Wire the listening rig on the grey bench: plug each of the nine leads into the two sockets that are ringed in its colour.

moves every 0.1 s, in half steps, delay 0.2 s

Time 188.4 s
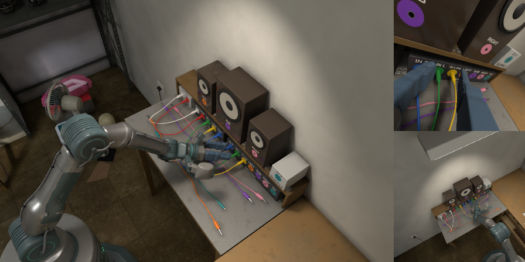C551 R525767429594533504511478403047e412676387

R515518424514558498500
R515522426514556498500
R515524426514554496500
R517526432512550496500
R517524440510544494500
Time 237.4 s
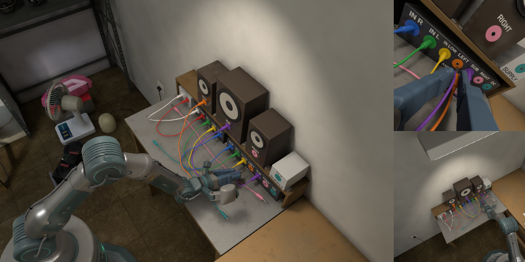C551 R534778415587529541549456425012e427680370

R514502510
R512504508
R510504506
R508500506
R508498506
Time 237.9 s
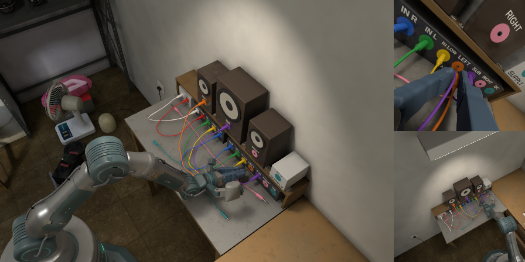C551 R538779418587530539549456425012e429682372

R508496506
R506496506
hold
hold
R506496506
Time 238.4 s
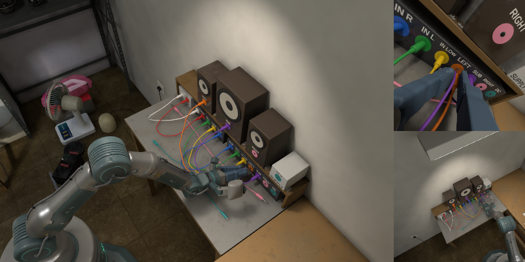C551 R540779419587530539549456425012e430684373

R514496512
R520496514
R520496514
R518496514
R522496516502498498500
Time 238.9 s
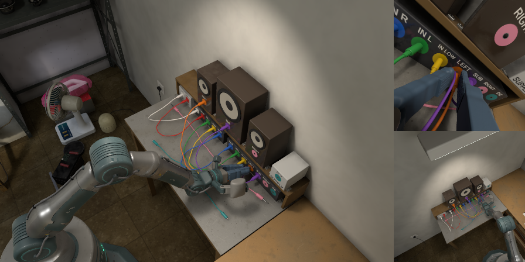C551 R543779421587531539549456425012e431685373

R520494514
R516494512
hold
hold
hold
